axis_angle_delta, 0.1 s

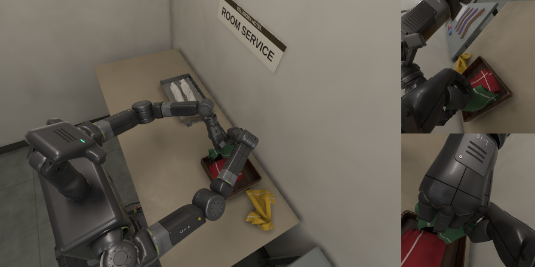R 658 6 978, 11 -1 -99, 35 94 2, 0, tips 16 44 122, 22 59 125, 4 58 125, -13 55 122, -27 56 109. L 571 26 988, 19 -3 -98, 11 99 -1, 0, tips 17 -45 122, 22 -59 125, 3 -56 125, -13 -52 122, -27 -55 109. Base. Camera 152 -336 1875, 37 43 -82, 83 -55 8

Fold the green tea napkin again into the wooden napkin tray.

right thumb: 0.2 2.3 -1.2; index: -0.2 -1.6 -0.6; middle: 0.0 -0.7 -0.3; ring: 0.0 0.0 0.0
left position: 0.0 0.0 0.0; thumb: 0.2 -2.3 -1.2; index: -0.2 1.6 -0.6; middle: 0.1 0.8 -0.4; ring: 0.0 0.0 0.0; little: 0.0 0.0 0.0
base: 0.0 0.0 0.0
